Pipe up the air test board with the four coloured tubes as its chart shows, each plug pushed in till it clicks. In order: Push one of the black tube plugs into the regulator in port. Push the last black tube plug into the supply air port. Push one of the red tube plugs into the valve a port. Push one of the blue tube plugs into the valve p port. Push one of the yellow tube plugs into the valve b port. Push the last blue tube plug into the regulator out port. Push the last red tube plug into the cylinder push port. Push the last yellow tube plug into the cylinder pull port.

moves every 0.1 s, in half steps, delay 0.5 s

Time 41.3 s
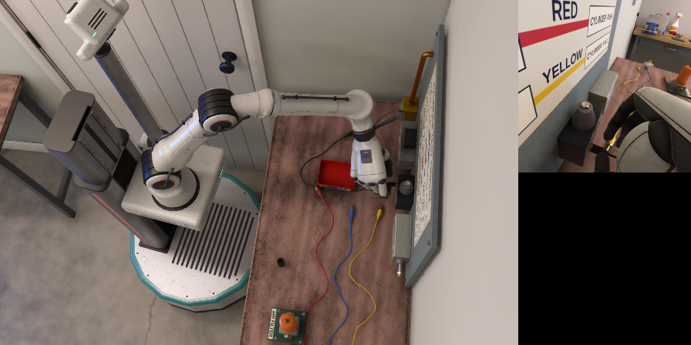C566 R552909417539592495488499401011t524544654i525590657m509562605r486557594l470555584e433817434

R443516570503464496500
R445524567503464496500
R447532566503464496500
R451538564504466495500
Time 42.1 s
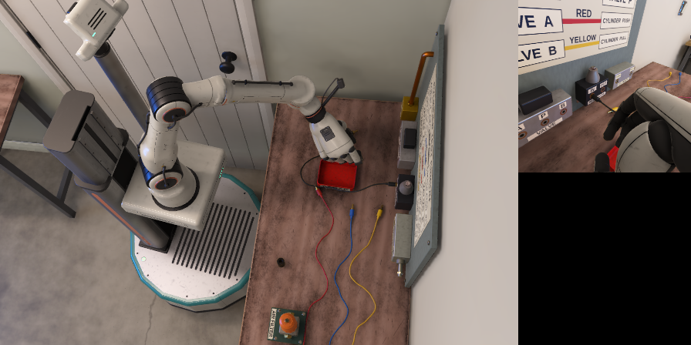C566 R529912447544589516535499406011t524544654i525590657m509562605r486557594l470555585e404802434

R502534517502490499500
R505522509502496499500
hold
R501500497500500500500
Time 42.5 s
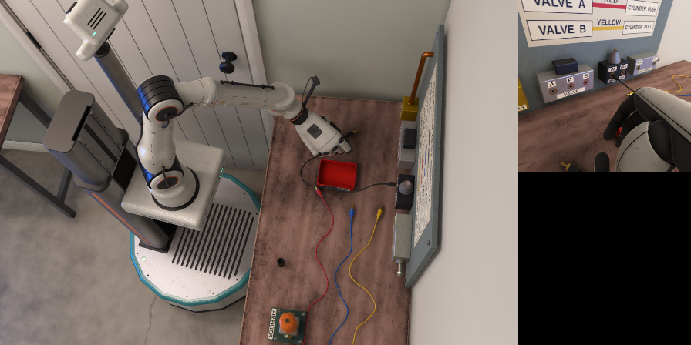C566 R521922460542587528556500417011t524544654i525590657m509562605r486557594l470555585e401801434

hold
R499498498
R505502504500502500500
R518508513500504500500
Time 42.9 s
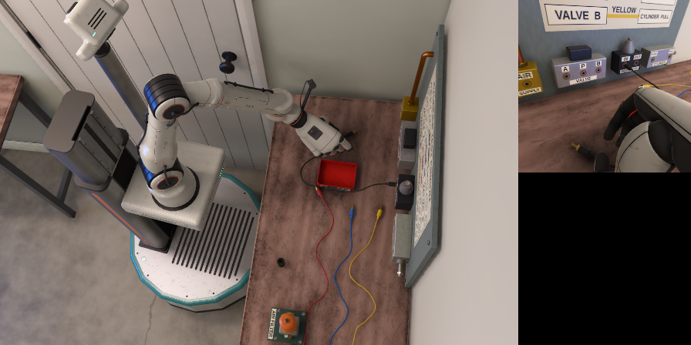C566 R521928463541586531560500420011t524544654i525590657m509562605r486557594l470555585e405802436

R529518519500506500500
R532526521501506502500
R526530518500504500500
R512526509
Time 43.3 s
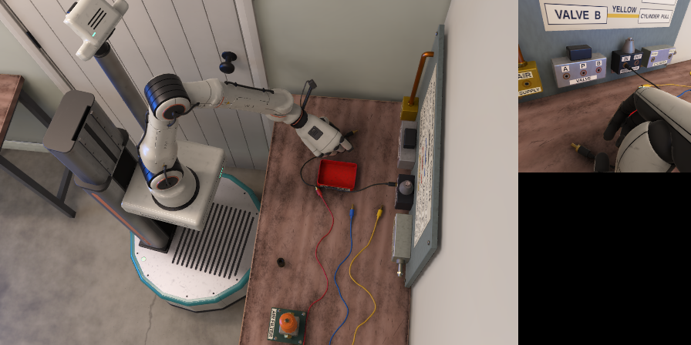C566 R522928463541586530560500420011t524544654i525590657m509562605r486557594l470555585e406803437

R501518502
hold
hold
hold
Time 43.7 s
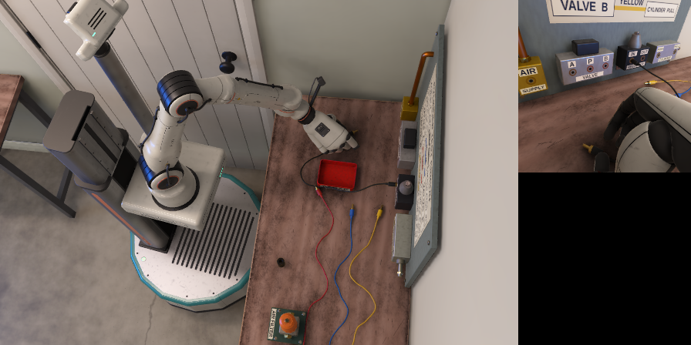C566 R528934468541587528556501417011t524544654i525590657m509562605r486557594l470555585e414807442

Rt500504500i500495500
hold
Rt500504500i500495500
Rt500503500i501495500
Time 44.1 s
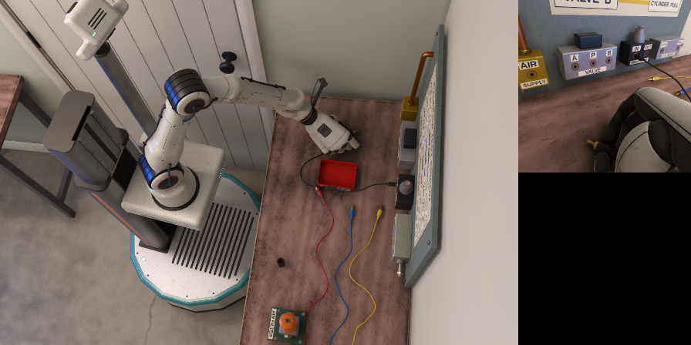C566 R529936468541586528556500417011t524544654i525590657m509562605r486557594l470555585e416808443

Ri501495500
Rt500502500i501495500
Rt500503500i500495500
Rt500499500i500499499
Rt501505497i501494496m500500498r500500498l501501498
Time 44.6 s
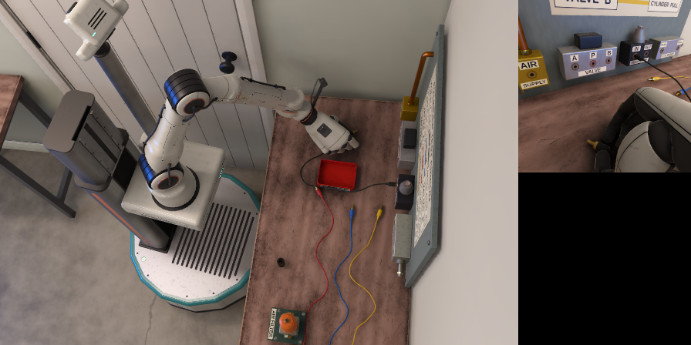C566 R529936468541586528556500417004t524548654i525585657m509562605r486557594l470555585e416808443

Rt501512494i502488493m500499495r500500496l501501496
Rt502517492i503485491r500500496
Rm500500495r500500496l501501496
R500490500501502502500t502513495i502488494m500500495r500500496l501501496
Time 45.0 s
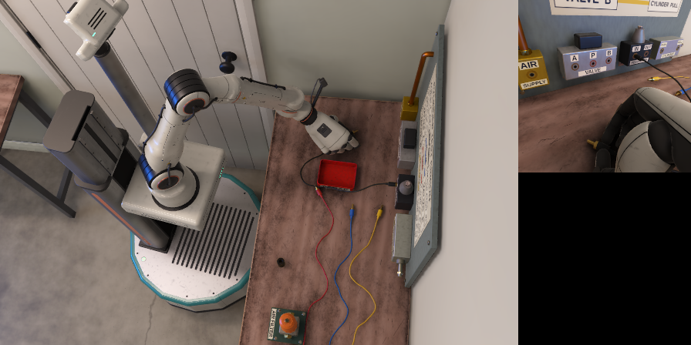C566 R529936468541586528556500417000t524550655i526580657m509562605r486557594l470555585e416808443

R500474500t501508497i501492497r500500496
R501460502504506503500m500500496r500501496l500501497
R505458504507514505500t502508497m500500496r500501496l500501497
R512462509512520509500t502509496i502491495m500500496r500501496l500501497
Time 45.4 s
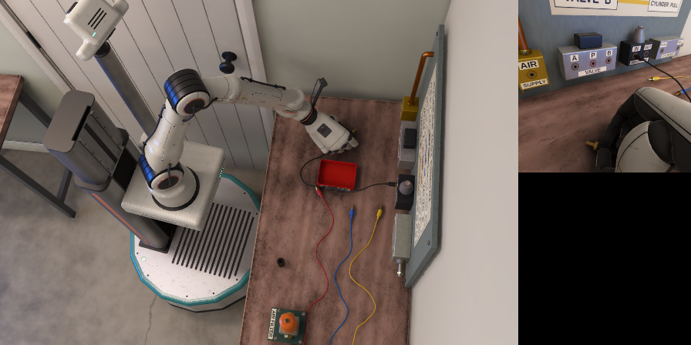C566 R529936468541586528556500417000t524551653i526579656m509561600r486557590l470556581e416808443

R518468515514524513500t502511495i502489494m500500496r499501496l500501497
R522472520517524514500t502513494i502488493m500501497l500501497
R526474522518526513500t503515493i503486492r499502498
R529476523517526511500t503517492i503484491m500502498l500501499
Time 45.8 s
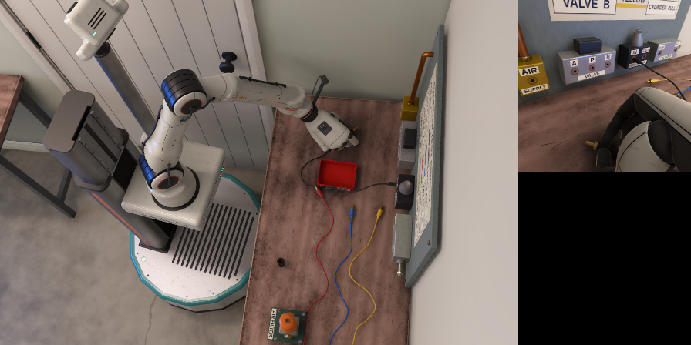C566 R530929469541587529551504414000t524551654i526579656m509561595r486558585l470558576e413807442

R527478524519526510500t503518490i504482489r500502499
R530478525520526507500r500502499
R531478524520526507500
R530482522520524507500
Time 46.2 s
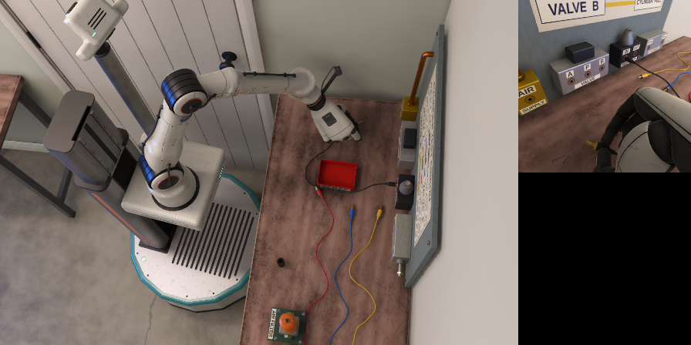C566 R535923473539587531532519407000t524552654i526579656m509562590r486559581l469559573e416809443

R529484520521524505500
R529488516520520503500
R528492510517518502500
R527498503512514500500
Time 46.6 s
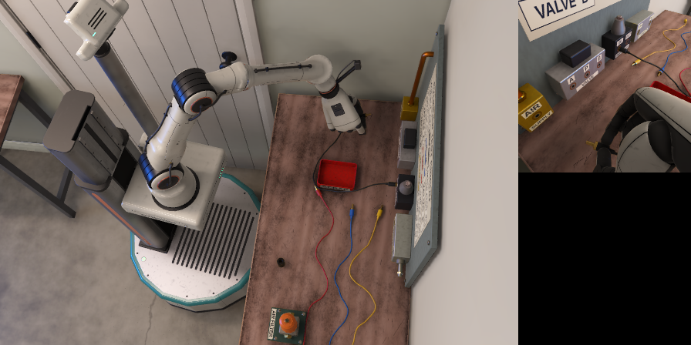C566 R541919478540585535514532406000t524552654i526579657m509563589r486561580l469560572e423813446

R525500500506508499500
R517502498
R507500496502500499500t503517492i503484491m500501500
Rt503515493i503486492
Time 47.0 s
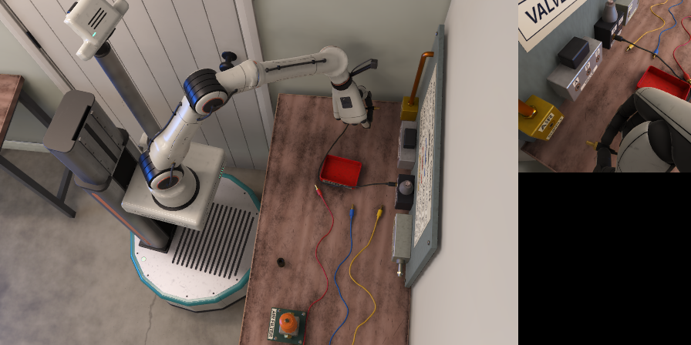C566 R548917483543581539496545411000t524552654i526579657m509563589r486561580l469560572e429818447

Rt502510495i502490494m500501498r499501498l500500499
Rt502507496i502492496m500500499
Rr500500499
R499496498m500500501
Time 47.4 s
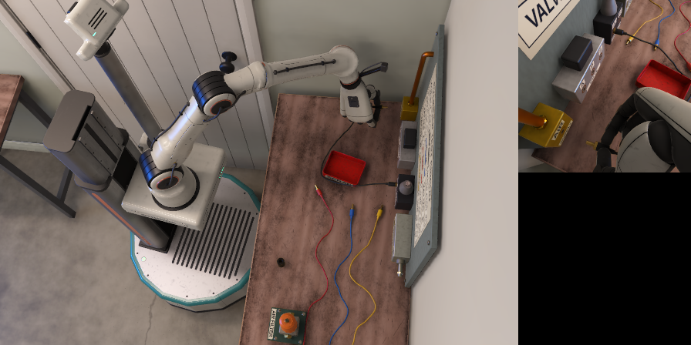C566 R553917483545580540491549413000t524552654i526579657m509564589r486561580l469560572e432820448

R514496497501504502500
R530494497501506502500
R535496497502506504500t502509496r500500501l501500501
R532496496501506502500t502511495i501490494
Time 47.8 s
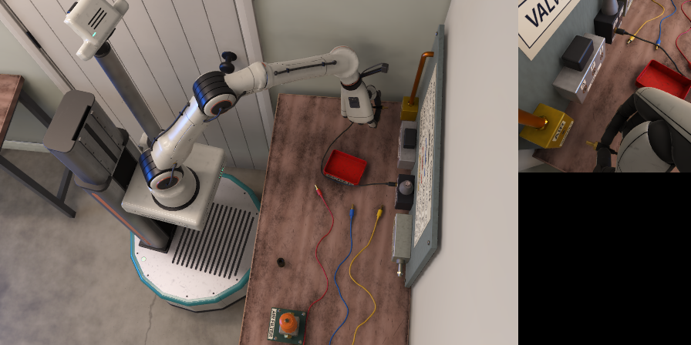C566 R553917483546579540491549413000t524551654i526579657m509564588r485562578l468560571e432820448

R523496496500504500500t502513494i502488493
R514496497t502515493i502486492
R511496496t503514493i503487492
R510498497t502510495i502491495m500500499r499501499l500500499
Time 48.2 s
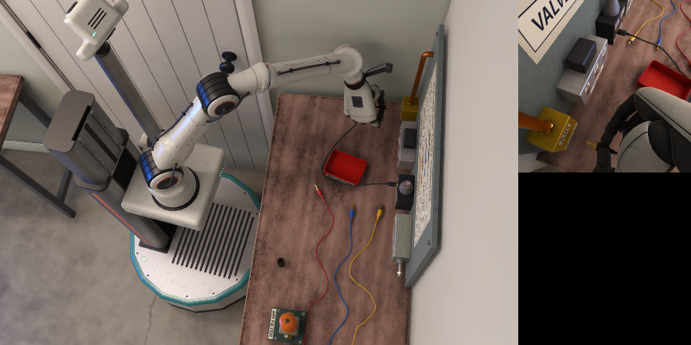C566 R558917483546580539488549414000t524551654i527578657m509565589r486561578l468560571e437825449

R507498496t502508496i501493496
R505498497l501500500
Rm500500501
hold
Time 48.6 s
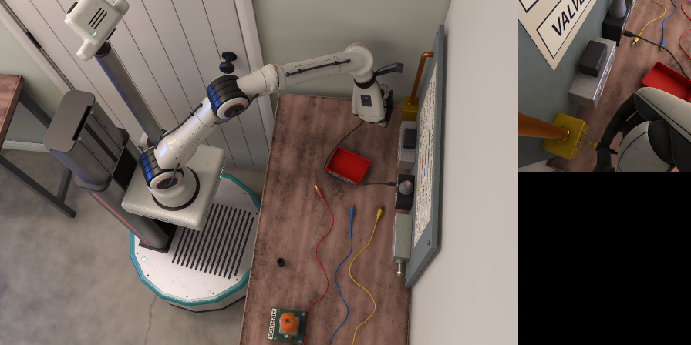C566 R564916482546580538485549414000t524551654i526578656m509565589r486561580l469560572e441829449

R499496498
hold
Rt502510495i502491495r500499500
R505498497t502512494i502489494
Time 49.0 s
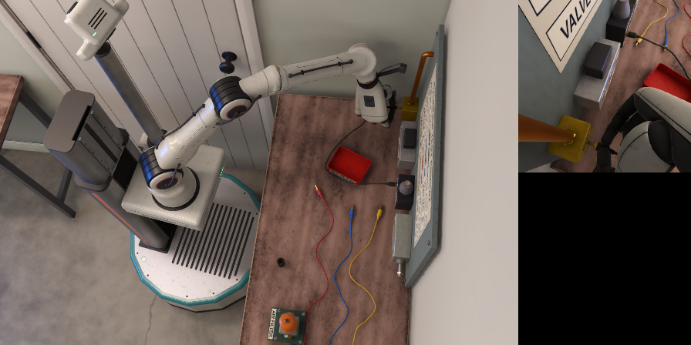C566 R565917482546580538485549414000t524551654i526579656m509565588r485562579l468560571e442830449

R512496498t503514493i503487493
R514496497t503516493i503485492
R516496496t503517491i503483490
R517494498t504518491
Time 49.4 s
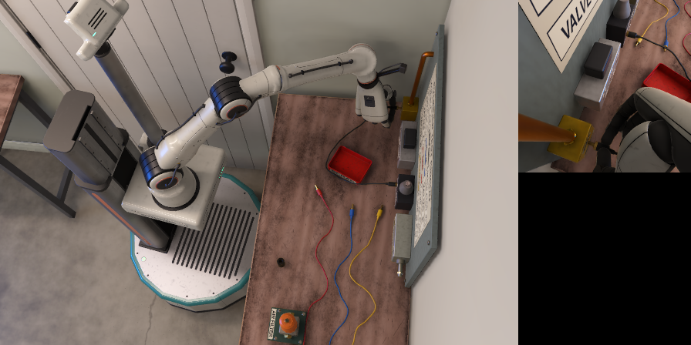C566 R565916482546580538485549414000t524551654i526579656m509565589r485562579l469560572e442830449

R520494498i502482489
R518492499t506518491i496481488
R516494500t505517491i498482488
hold
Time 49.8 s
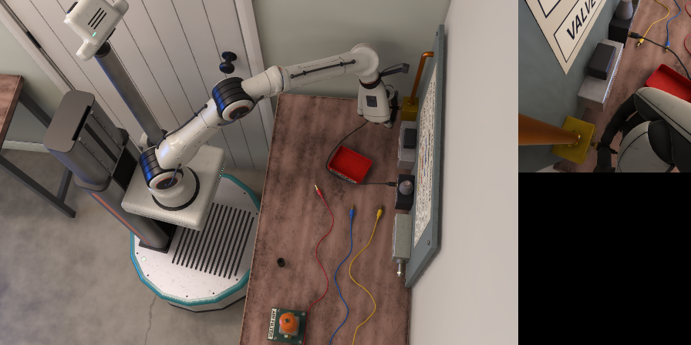C566 R567917482546580538485549414000t523552654i528579657m509565589r485561579l469560572e444833450

hold
R497496499
R491496500
R487498501
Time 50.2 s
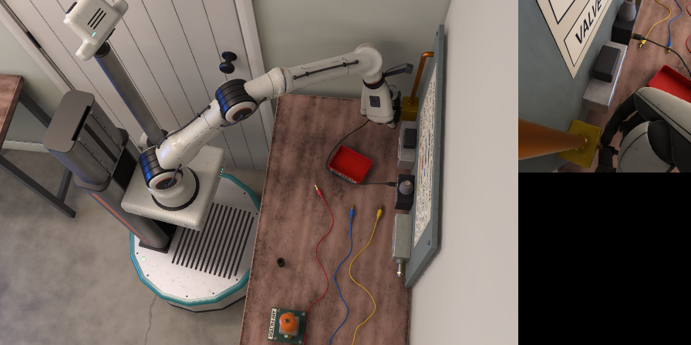C566 R570916481546580538484549415000t523552654i526579657m509565589r485561579l469560572e446835450

R487498501t502518491i504481488
hold
hold
Rt500518490
